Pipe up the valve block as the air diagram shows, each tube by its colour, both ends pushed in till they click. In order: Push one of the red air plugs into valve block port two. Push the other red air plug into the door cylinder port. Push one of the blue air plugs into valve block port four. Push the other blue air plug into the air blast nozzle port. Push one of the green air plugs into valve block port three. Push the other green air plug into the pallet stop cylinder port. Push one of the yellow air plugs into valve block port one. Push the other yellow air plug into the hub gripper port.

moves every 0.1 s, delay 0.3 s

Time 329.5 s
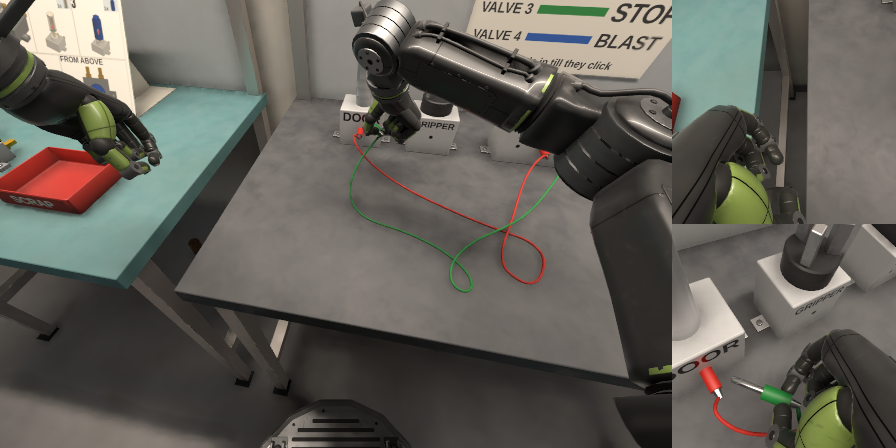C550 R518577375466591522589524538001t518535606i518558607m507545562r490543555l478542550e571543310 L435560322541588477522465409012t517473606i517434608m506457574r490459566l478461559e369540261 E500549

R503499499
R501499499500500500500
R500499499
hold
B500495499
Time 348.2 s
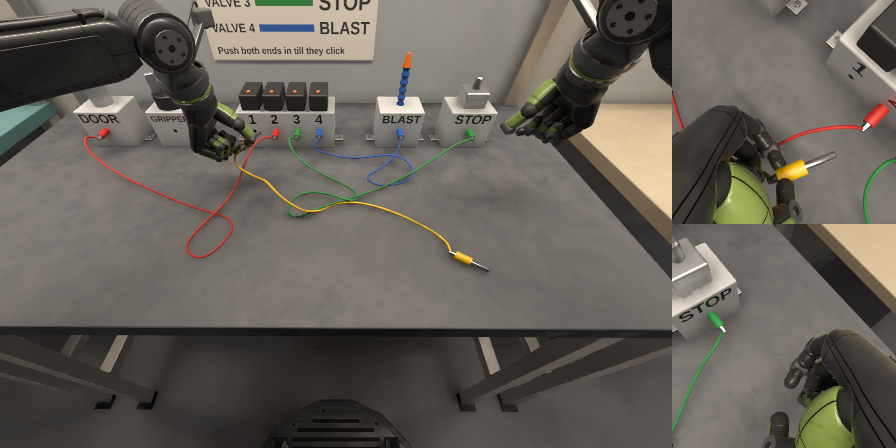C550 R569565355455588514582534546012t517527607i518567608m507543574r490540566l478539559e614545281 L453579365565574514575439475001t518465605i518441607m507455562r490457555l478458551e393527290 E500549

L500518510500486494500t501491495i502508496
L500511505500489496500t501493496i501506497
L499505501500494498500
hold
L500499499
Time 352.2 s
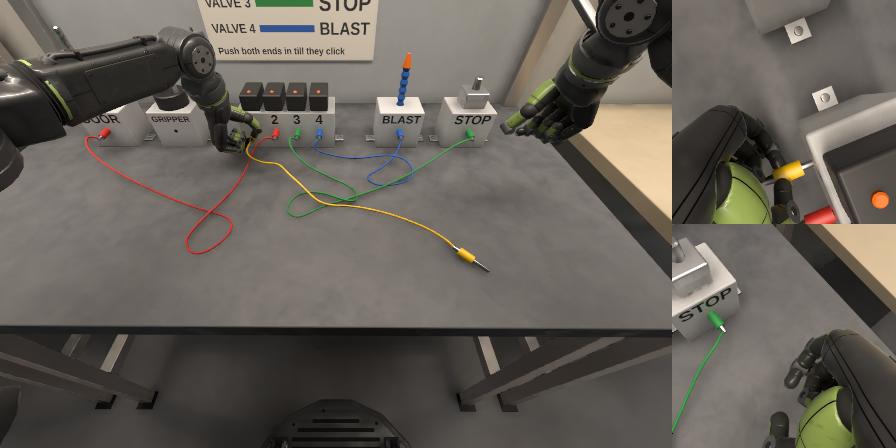C550 R569565355455588514582534546012t517527607i518567608m507543574r490540566l478539559e614545282 L452589387566567534571430501001t516464604i518441606m507455562r490457555l478458551e406535302 E500549

L500497508t505484491
L499497506
L499497506
hold
hold
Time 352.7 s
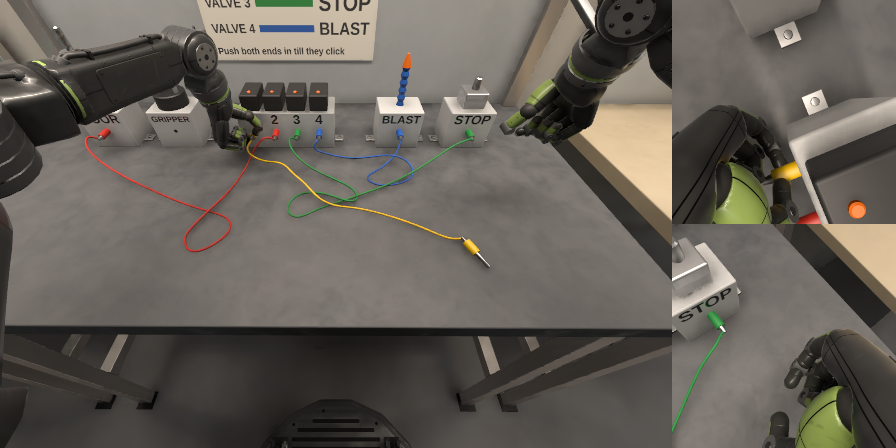C550 R569565355455588514582534546012t517527607i518567608m507543574r490540566l478539559e614545282 L452589390566567534571430501001t515463604i519441607m507455562r490457555l478458551e408536303 E500549

L499497501t502492496i501509495
L499497498t501500500i500501500
L499498497t500502501i500498500
L500498497t500504501i500496500
L499497497t500507501i499494500m500501503r500501502l500501501
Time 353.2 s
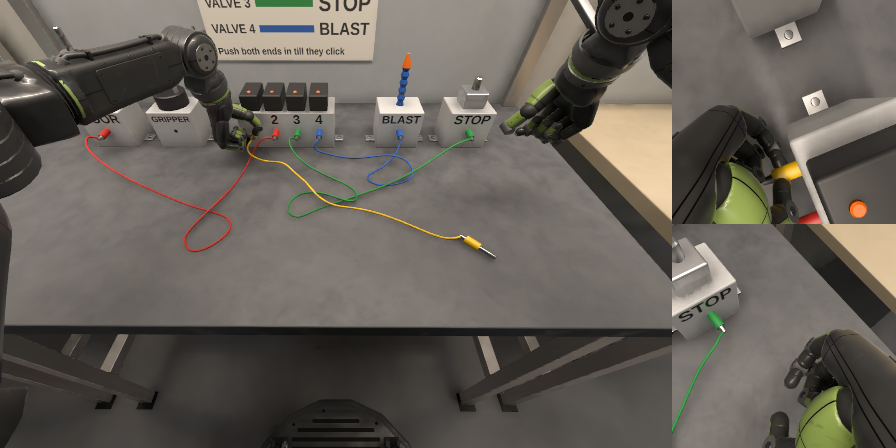C550 R569565355455588514582534546012t517527607i518567608m507543574r490540566l478539559e614545282 L452589390566567534571430501001t515464604i519441607m507455562r490457555l478458551e408536303 E500549

L498496497t501508501i499494500m500501506r500504503l501503503
L493492495t501505501i498497501r500501505l500501504e496494496
L490487491500501500500m500500506r500501504l501501503
L493485482500505501500t501500500m500500505r500500506l501501506
L501486474500510503500m500501505r500501505
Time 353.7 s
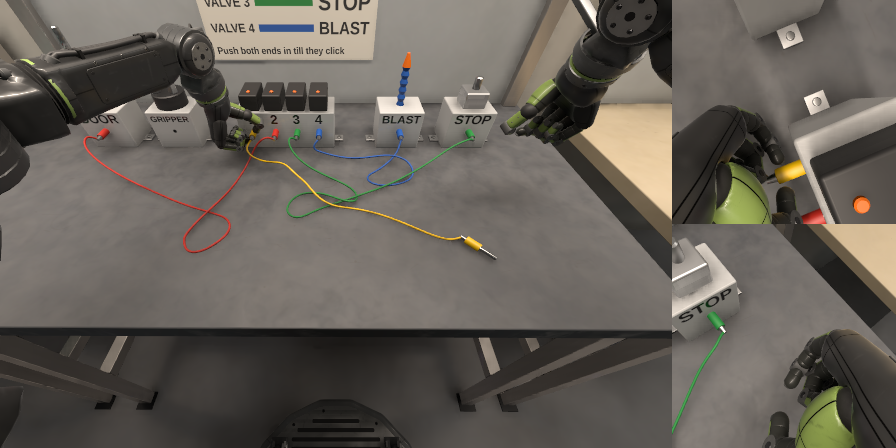C550 R569565354455588514582534546012t517527607i518567608m507543574r490540566l478539559e614545281 L451588388566567534571429500012t516472606i518434607m507456567r490459558l478460553e406536301 E500549

L511487469501515505500r500500504
L520489468501517506500r500500502
L526492472501518506500e500489496
L530496478502518506500
L531499483502518506500
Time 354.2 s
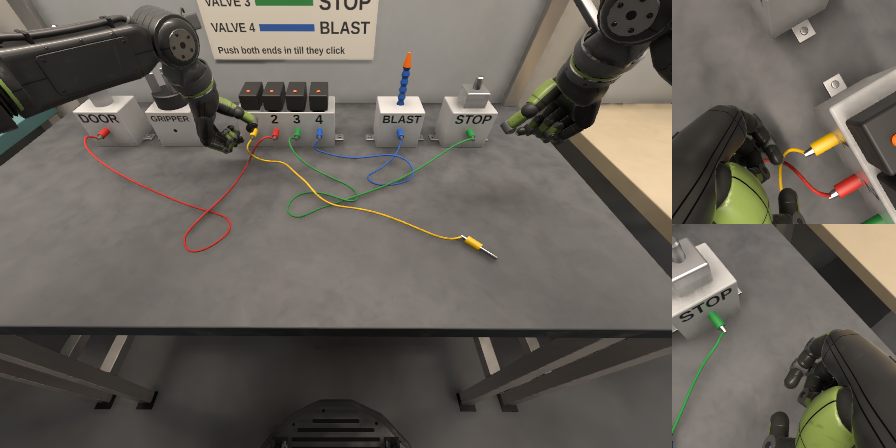C550 R569564354455588514582534546012t517527607i518567608m507543574r490540566l478539559e615545281 L452581377567570524574434487012t517473606i517433608m507457574r490460565l479461559e399530296 E500549

L530499485502518506500
L530499485503518505500
L531499484503518505500
L530499484504518505500e515494506
L530499485504518505500e515493505
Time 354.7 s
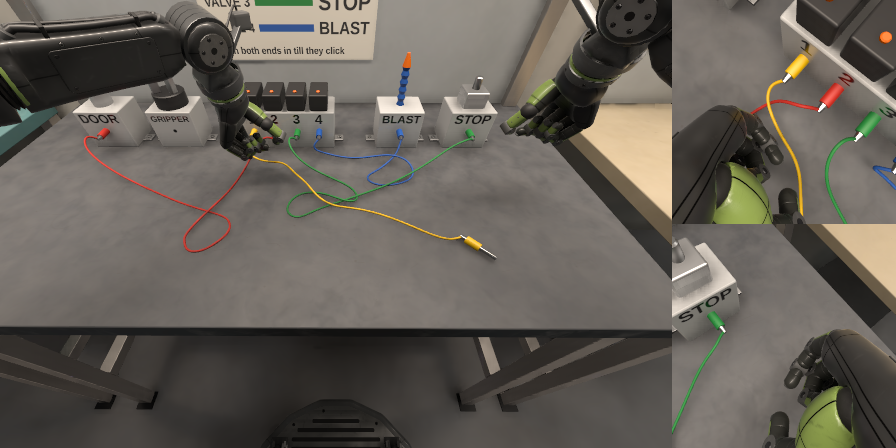C550 R569565355455588514582534546012t517527607i518567608m507543574r490540566l478539559e614545281 L468581365563577504572443460012t517473606i517433608m507457574r490460566l479461559e402526296 E500549

L530499485504518504500
L531499485504517504500
L530500485505517504500
L530499485505518503500
L530499484505518503500
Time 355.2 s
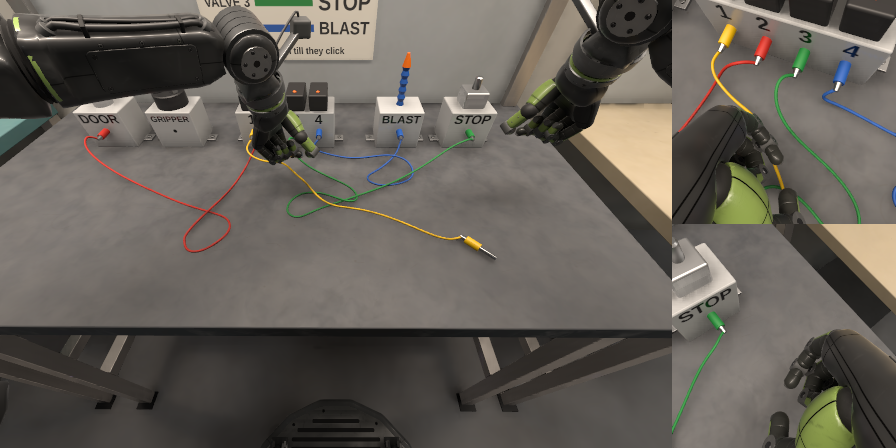C550 R569565354455588514582534546012t517527607i518567608m507543574r490540566l478539559e614545281 L484581357555583490559453434012t517473606i517433608m507457574r490460566l479461559e409524299 E500549

L530499484506518503500e517496504
L530499485506518502500e517496504
L531499485506518501500e517497504
L530499485506517501500e517500505
L530499485506517501500e517502505
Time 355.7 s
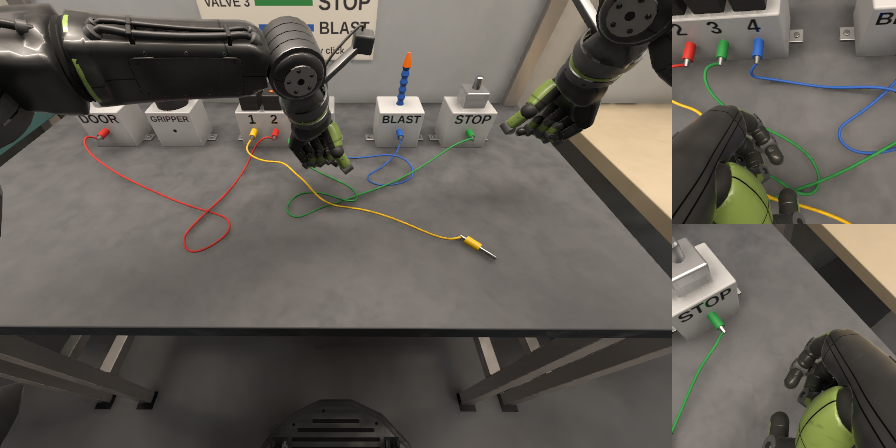C550 R569565354455588514582534546012t517527607i518567608m507543574r490540566l478539559e614545281 L501581349544588482536464414012t517473606i517433608m507457574r490460566l479461559e418522302 E500549

L530499485506518501500e517501504
L530500484506518500500
L530499484506518500500
L530499485506517500500
L530499485507517499500
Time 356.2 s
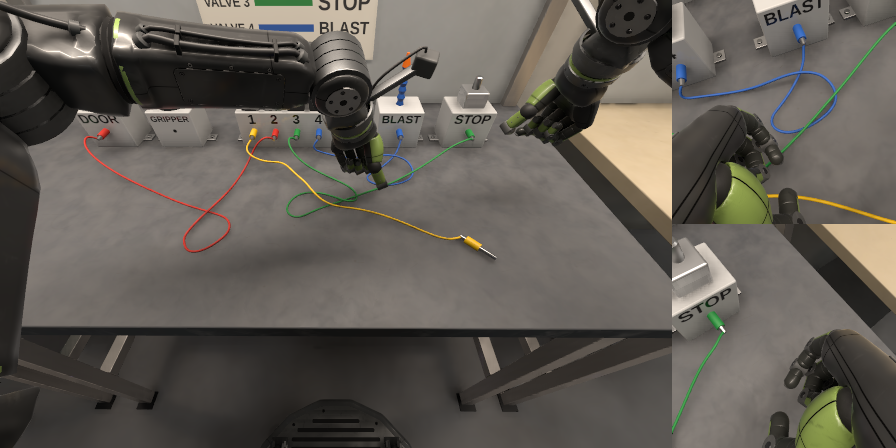C550 R569565354455588514582534546012t517527607i518567608m507543574r490540566l478539559e614545281 L517581341535591478506474403012t517473606i517433608m507457574r490460566l479461559e427522304 E500549

L530499485506518498500
L530500485506518498500e518504503
L530501485506518498500e519504502
L529503486506517497500
L527507486505517497500
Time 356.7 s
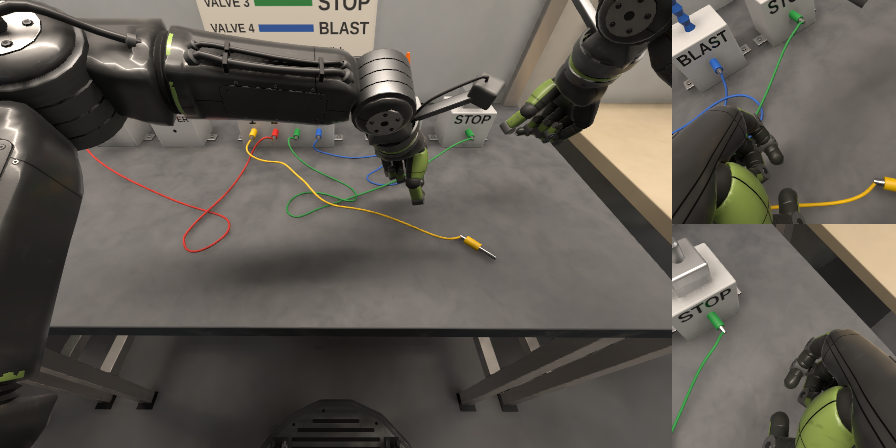C550 R569565355455588514582534546012t517527607i518567608m507543574r490540566l478539559e614545281 L534582333529593478473485405012t517473606i517433608m507457574r490460566l479461559e436524307 E500549

L520510489505518497500
L513512493505517496500
L506509497504514496500
L501505498503510497500
L499502499502505499500
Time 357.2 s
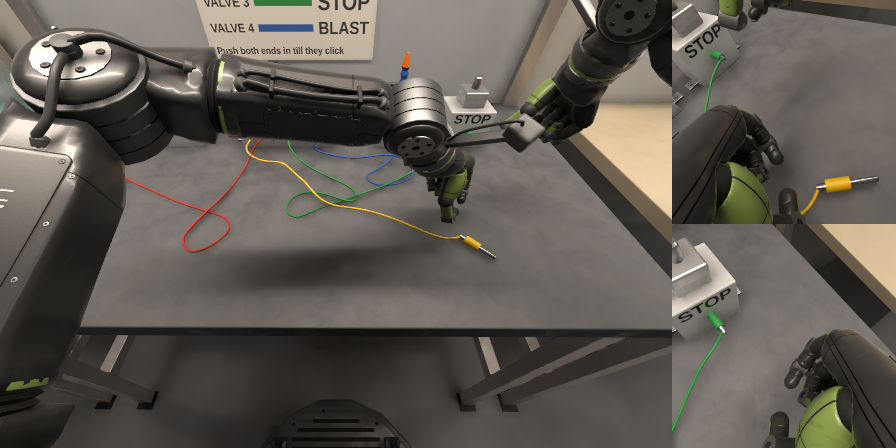C550 R569565355455588514582534546012t517527607i518567608m507543574r490540566l478539559e614545281 L547586327525594478443496418012t517473606i517433608m507457574r490460566l479461559e444529308 E500549

hold
hold
hold
L504506492499505499500
L510514485498510499500e509511502
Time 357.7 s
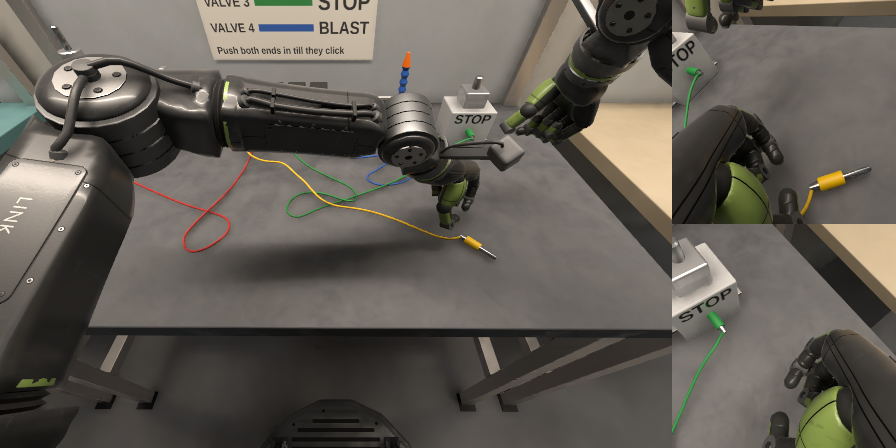C550 R569565354455588514582534546012t517527607i518567608m507543574r490540566l478539559e614545281 L549588327525594479433501426012t517473606i517433608m507457574r490460566l479461559e443534310 E500549

L511518484498508500500e512513502
L509518488e511510501
L506516491e507511501
L502511495t501496501i501503500e502511501
L499507498t501495499i501505498r500500499e502514502
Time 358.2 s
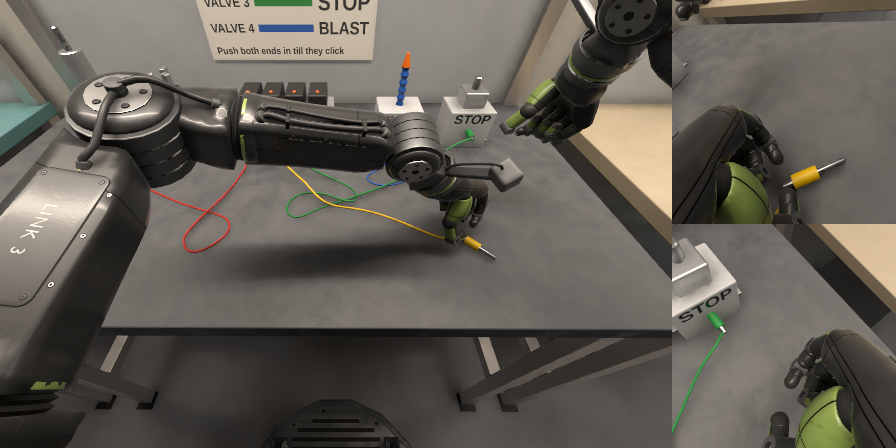C550 R569565355455588514582534546012t517527607i518567608m507543574r490540566l478539559e614545281 L553595321523594474426500432012t517473606i517433608m507457574r490460566l479461559e446538310 E500549

L499504499t500497500i500503500r499500500e500510501
Re501498498 Lt500496498i500505498m500500499r500500499l500499499e501506501
Lt500500501i500500501m500500501r500500501l500499500
Lt500499499i500503499m500500499r500500499
Lt500495498i501507498m500500497r500500497l500500498
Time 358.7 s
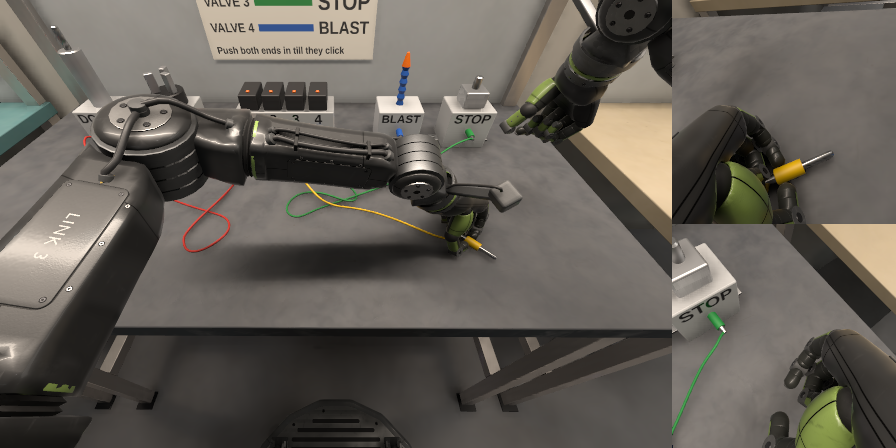C550 R569564355455588514582534546012t517527607i518567608m507543574r490540566l478539559e614544281 L554599320524594474426500432006t518469606i518437607m507457574r490460566l479461559e448543311 E500549

Lt501489495i502512494
Lt501488495i502512494m500500497r500500497l501500497
Lt501494498i501506498m500500497r500500497l501499498
Lt501493498i501507498m500500497l501499498
Lm500500497r500500497l500500498
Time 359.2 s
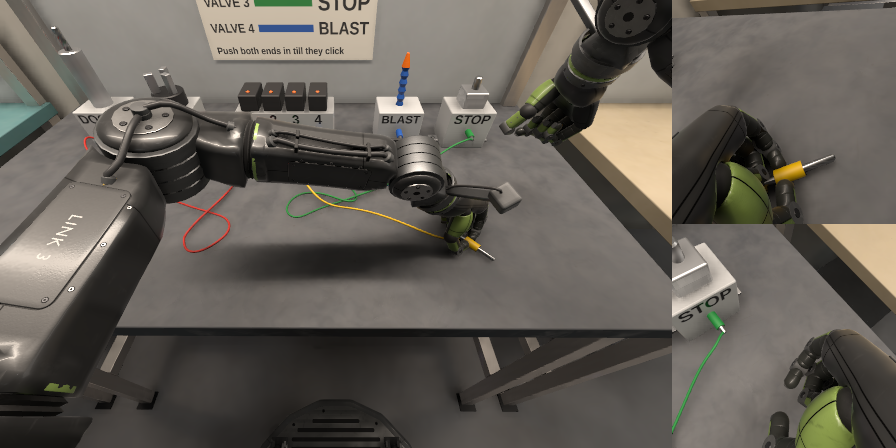C550 R569565355455588514582534546012t517527607i518567608m507543574r490540566l478539559e614544281 L554600320523594474426500432001t518466604i519442606m507457571r490460563l478461557e448544311 E500549

Lt501491496i502509496m500500497l500500498
L499499499t501488494i502511494m500500497r500499497l500500498
L499493499t502486492i503513492l500499498
L498485499500499500500t502487493i503512493m500499498r500499498l500499498
L494471500500495500500t501492496i502508496m500499498r500499498l500499498
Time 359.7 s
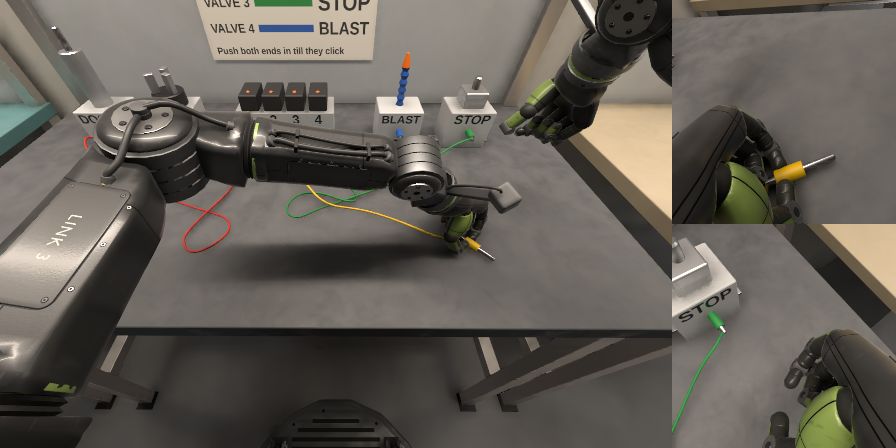C550 R569565355455588514582534546012t517527607i518567608m507543574r490540566l478539559e614544281 L554600320524594474426500432001t518465605i519442607m507457566r490460559l479460554e448544311 E500549

L488461502499491501500t500494497i501507497
L476460506497486502500m500499499r500499499
L466465508496483503500t501493497r499498499e477469493
L457476511496482503500t501492496i502508495
L452488513496482503500t501490495i502510494
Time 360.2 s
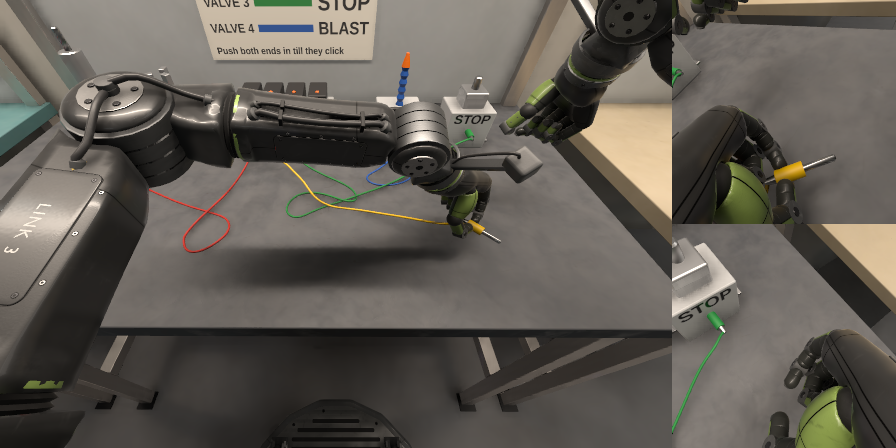C550 R569565354455588514582534546012t517527607i518567608m507543574r490540566l478539559e614544281 L551587321525594475433498426001t518465605i518442607m507456563r490458556l478458551e445538310 E500549

L450495514496482502500t502488494i503512493
L449498514496481502500t502486492i503513492
L450499513495481502500t502484491i500515491e466494490
L450499513495482502500t503482489i498515490e468495489
L450499513495482501500e467498488
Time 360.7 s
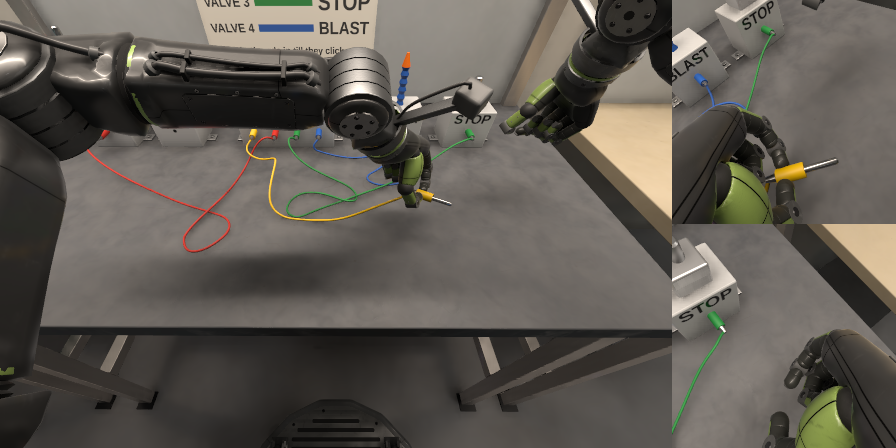C550 R569565355455588514582534546012t517527607i518567608m507543574r490540566l478539559e614544281 L527578328529593478463490408001t517465606i524443607m507455563r490457555l478458551e428527307 E500549

L450500514495482501500t503484491i502514491e468499487
L450499514495482501500t503489494i501510494m500500499
L450499513495481501500t502492496i500507496l500499499
L450500513495481500500t502493497i501506497
L450499513495482500500t501491496i501508496e473502483
